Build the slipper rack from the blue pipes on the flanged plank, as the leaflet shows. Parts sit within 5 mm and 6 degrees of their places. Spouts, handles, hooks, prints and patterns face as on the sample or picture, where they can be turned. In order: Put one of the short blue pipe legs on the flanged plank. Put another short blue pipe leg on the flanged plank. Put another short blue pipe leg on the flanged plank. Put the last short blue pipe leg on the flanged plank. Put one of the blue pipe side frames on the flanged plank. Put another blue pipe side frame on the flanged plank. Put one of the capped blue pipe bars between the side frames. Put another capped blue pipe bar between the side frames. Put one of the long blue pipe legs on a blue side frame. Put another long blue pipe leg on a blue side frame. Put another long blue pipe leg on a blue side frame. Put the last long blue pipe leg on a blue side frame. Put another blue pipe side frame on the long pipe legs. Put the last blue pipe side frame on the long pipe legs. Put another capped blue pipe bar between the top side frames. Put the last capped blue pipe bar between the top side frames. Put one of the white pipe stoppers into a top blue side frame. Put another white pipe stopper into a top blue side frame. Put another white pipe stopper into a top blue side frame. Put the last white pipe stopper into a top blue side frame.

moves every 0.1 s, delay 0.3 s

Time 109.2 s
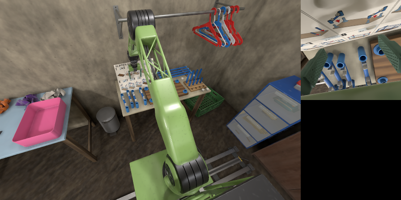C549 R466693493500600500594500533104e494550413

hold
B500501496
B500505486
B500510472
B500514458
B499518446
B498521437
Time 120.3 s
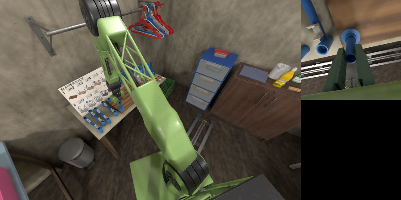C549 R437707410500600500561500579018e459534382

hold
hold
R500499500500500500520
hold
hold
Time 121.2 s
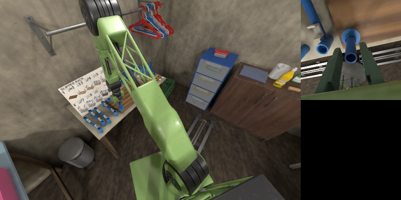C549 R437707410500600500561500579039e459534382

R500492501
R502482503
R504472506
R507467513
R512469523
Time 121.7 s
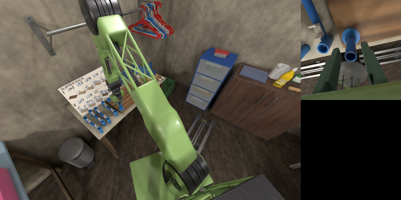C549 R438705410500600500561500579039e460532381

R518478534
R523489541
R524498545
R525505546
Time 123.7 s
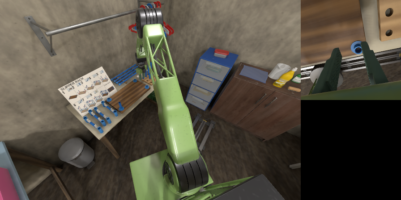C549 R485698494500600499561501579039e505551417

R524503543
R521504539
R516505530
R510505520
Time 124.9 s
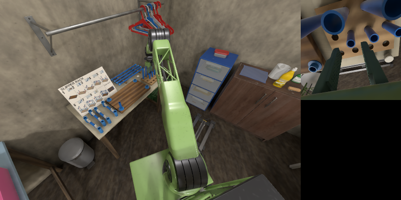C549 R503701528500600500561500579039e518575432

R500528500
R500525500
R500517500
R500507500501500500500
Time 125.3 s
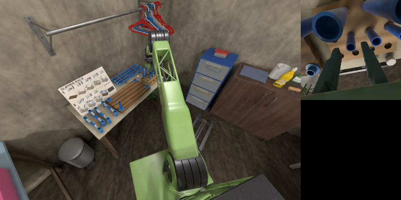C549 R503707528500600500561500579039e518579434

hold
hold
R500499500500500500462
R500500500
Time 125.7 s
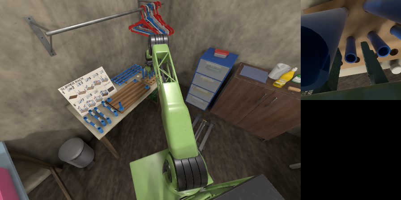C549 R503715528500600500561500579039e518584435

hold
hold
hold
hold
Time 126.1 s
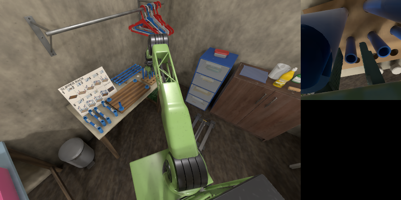C549 R503715528500600500561500579028e518583435

hold
hold
hold
hold
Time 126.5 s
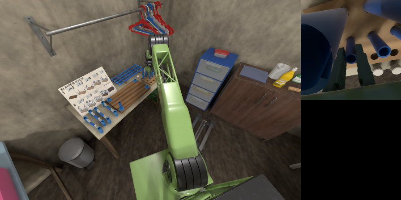C549 R503715528500600500561500579018e518584435

R500498500
R500493500
R500487500
R500480499
R499475497
R497476486
R495480473
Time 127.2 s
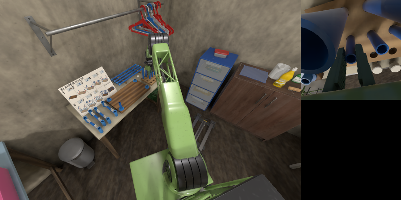C549 R503712528500600500561500579018e518582435

R492484460
R491490451
R490495446
R489497446
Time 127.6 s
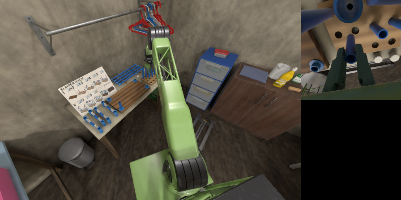C549 R502702522500600501561500579018e517570430

R490497450
R493497457
R495499469
R497502482
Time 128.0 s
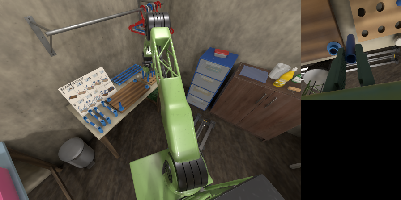C549 R498699500500600501561499579018e513553420

R499503492
hold
hold
hold
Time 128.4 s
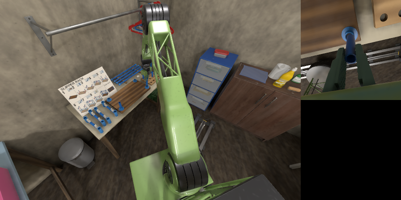C549 R496699486500600501561499579018e511545415

R499504501
R499508501
R499510501
R500509501
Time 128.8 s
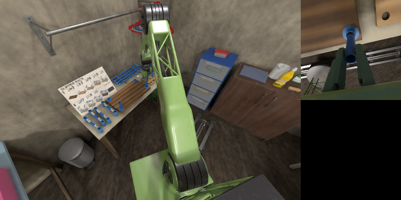C549 R495699485500600500561500579018e511545415

R500510500
R500512500
R499516500
R499518500
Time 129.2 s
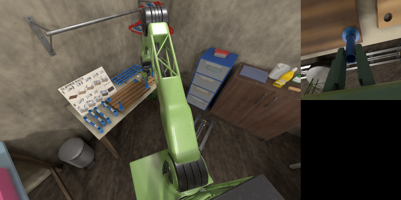C549 R495703485500600500561500579018e511548417

R500519500
R500517500
R500513500
hold
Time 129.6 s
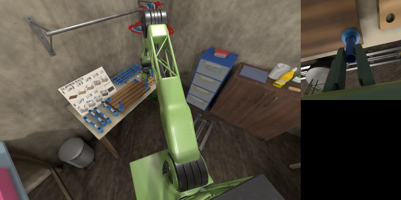C549 R495707486500600500561500579018e510550418

R500510500
R500507500
R500503500
R500500500
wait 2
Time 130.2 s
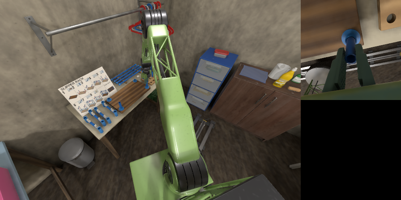C549 R495707486500600500561500579018e510551419

R500499500500500500520
hold
hold
hold
hold
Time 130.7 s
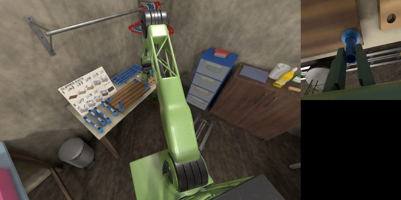C549 R495707485500600500561500579019e510551418

hold
R500498501
R500492501
R501483503
R502473507
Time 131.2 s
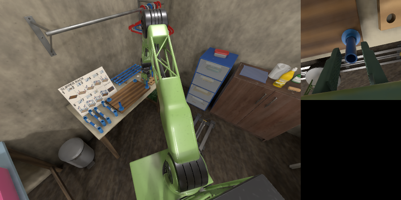C549 R495707485500600500561500579039e510550418

R503473515
R503482523
R505496534499501500500
R508506543
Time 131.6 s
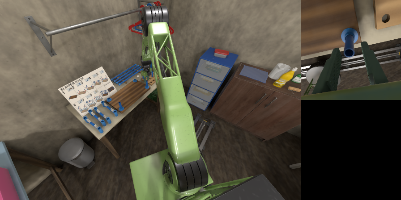C549 R496700487500600500561500579039e511547416

R512510548
R515509549
R518506550
R519505550
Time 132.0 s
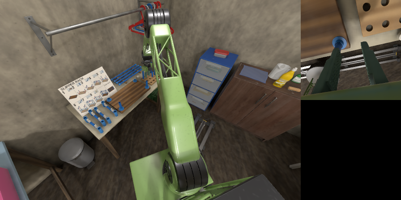C549 R498696501500600499561501579039e514552420

R518504547
R516504543
R512504534
R508506522
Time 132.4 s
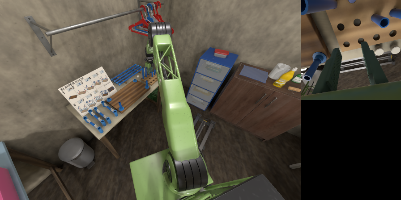C549 R505699522500600499561501579039e519569430

R504504511
hold
hold
hold
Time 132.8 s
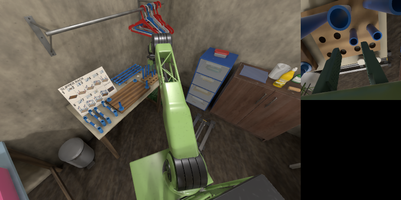C549 R510701537500600499561501579039e523584436

R500506499
R500513499
R500523500500499500500
R500528500
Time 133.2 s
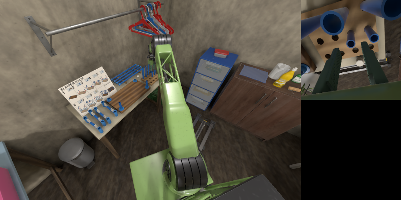C549 R511701538500600500561500579039e523585436

R501525500
R501516499
R500507500
R499502500
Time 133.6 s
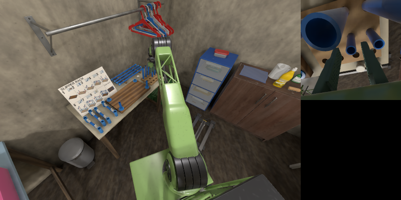C549 R511710538500600500561500579039e523590438

hold
R500500500501500500462
hold
hold
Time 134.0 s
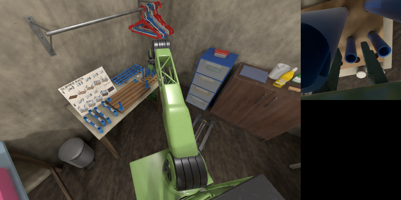C549 R511715538500600500561500579039e523593439

hold
hold
hold
hold
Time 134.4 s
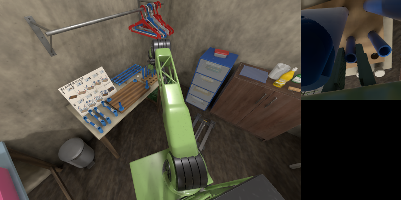C549 R511715538500600501561500579019e523592439

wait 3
R500498500
R500494500
R500488500
R500481500
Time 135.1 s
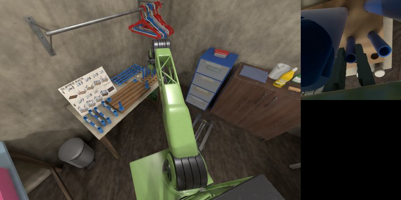C549 R511715538500600501561500579018e523592439

R499477498
R494477490
R487479482
R479483471
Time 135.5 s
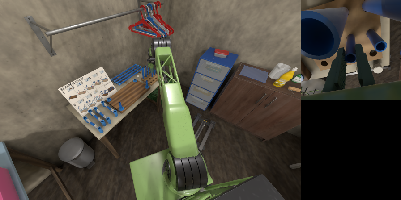C549 R511710538500600501561500579018e523589438

R472488464
R465492463
R461496467
R457500472
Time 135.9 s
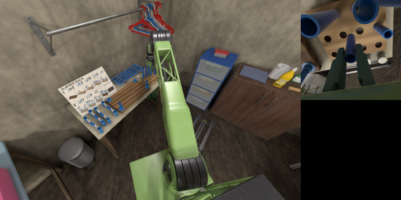C549 R506701530500600501561499579018e520576433

R454501477499500500500
R451501484
R450500492
R454498499
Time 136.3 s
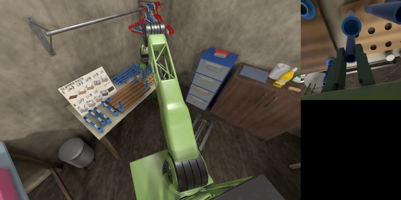C549 R489699516500600501561499579018e509565426

R460498503
R472500504
R484502503
R493502502
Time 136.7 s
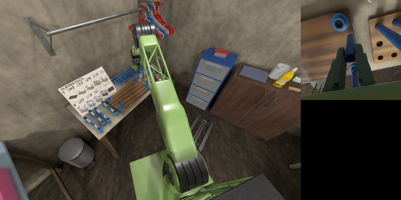C549 R468698511500600500561500579018e496566423

hold
hold
hold
R501504500
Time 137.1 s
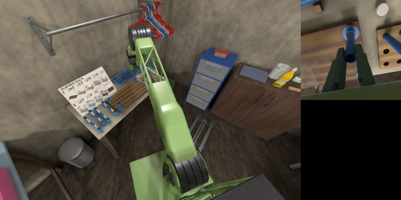C549 R460699513500600500561500579018e491569423

R501507500
R500509500
R500509500
R500511500
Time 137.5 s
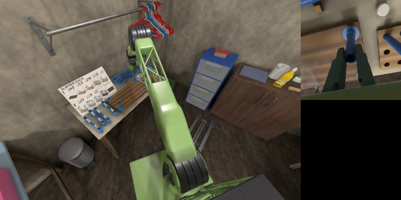C549 R460700513500600500561500579018e491570423

R500512500
R500516500
R500519500
R500520500
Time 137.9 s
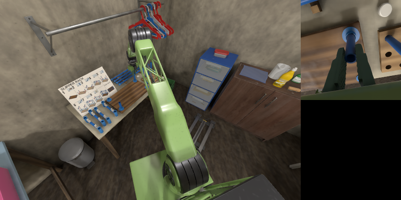C549 R460703513500600500561500579018e490572424

R500518500
R500515500
R500513500
R500510500
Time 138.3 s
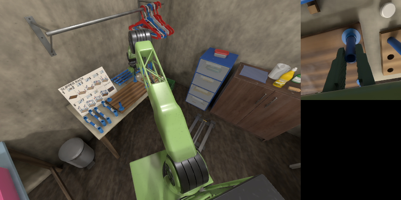C549 R460707513500600500561500579018e490575425

R500506500
R500503500
R500500500
R500499500
hold
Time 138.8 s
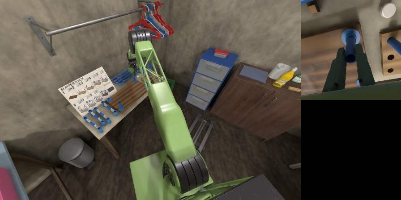C549 R460707513500600500561500579018e490575425

hold
R500499500500500500520
hold
hold
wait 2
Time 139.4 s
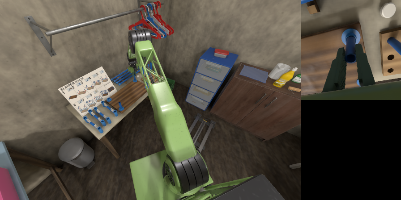C549 R460707512500600500561500579020e490574425

hold
R501498500
R502493501
R504484500
R507474500501500501500
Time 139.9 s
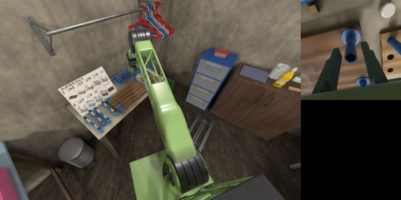C549 R460707513500600500561500579039e490574425

R515471499
R525475498502500502500
R535486498502500503500
R544495498503500504500
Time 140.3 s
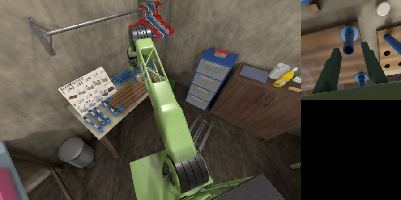C549 R461700513499600501561500579039e492569423

R547503503503500505500
R547506510504500505500
R544507519505500506500
R540507527506500507500
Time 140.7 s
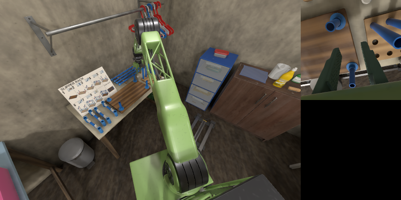C549 R476693512495600504561500579039e503559421

R535507534506500508500
R531507538506500508500
R529506541507500508500
R528504542507500509500
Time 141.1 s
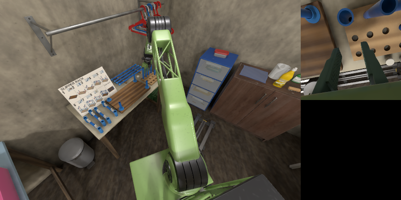C549 R495696520486598511561500579039e518560425

R526503540507501509500
R523501536507501509500
R517500527506500507500
R511502517505500505500
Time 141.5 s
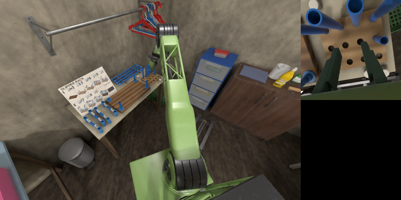C549 R508698537474594520561500579039e531570432

R505503509503500503500
hold
hold
hold
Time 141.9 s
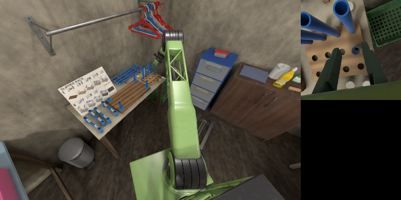C549 R516699549464589528561500579039e540578435

hold
R500504500
R499510500
R499519500
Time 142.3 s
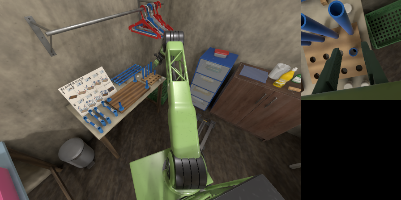C549 R516700550463588529561500579039e541579436

R499525500
R500528500
R500527500
R500521500
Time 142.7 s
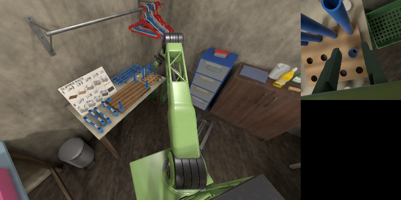C549 R516705550463589528561500579039e540582437

R500513500
R500506500
hold
hold
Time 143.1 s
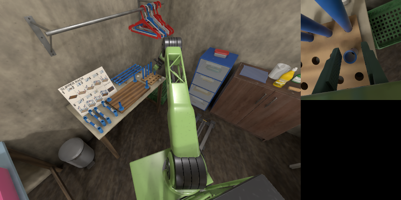C549 R516715550463588529561500579039e540589439

R500500500500500501462
hold
R500500500500500500500
hold
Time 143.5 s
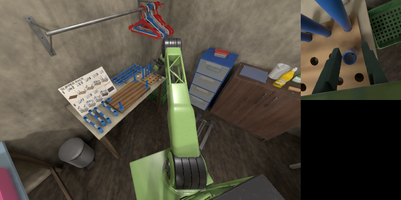C549 R516716550463588529561500579039e540591440

hold
hold
hold
hold
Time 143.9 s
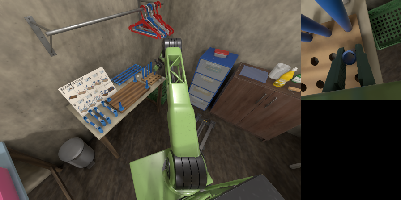C549 R516716550463588529561500579019e540591440

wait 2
R500499500
R500494500
R500488499
R500481499
R499478498
R497480490500501500500
